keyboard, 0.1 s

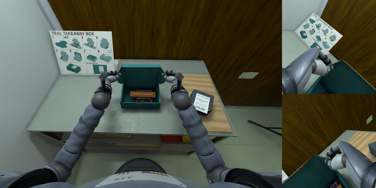R 131 448 462, -58 34 73, 78 0 62, 0, tips 16 39 123, 22 51 124, 4 52 124, -12 51 121, -27 49 108. L -128 447 464, 59 34 73, 78 1 -63, 0, tips 15 -38 124, 19 -51 126, 4 -51 125, -13 -49 121, -27 -49 109. Base. Head 0 54. Camera 1437, 0 81 59, 100 0 0

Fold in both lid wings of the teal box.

R> a7 f3 s6 e3 ring 0 1 0 little -1 1 1 L> d7 f3 s6 q3
